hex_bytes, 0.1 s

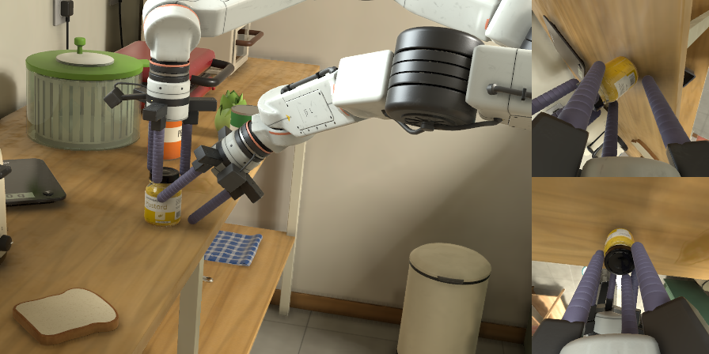R -129 482 1388, 0 100 1, -71 0 71, 50. L -102 529 1381, -69 70 18, 68 71 -18, 64. Camera 573, 3 33 94, 100 -8 0

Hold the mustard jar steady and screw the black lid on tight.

80080080080080080099B800800800800800800815
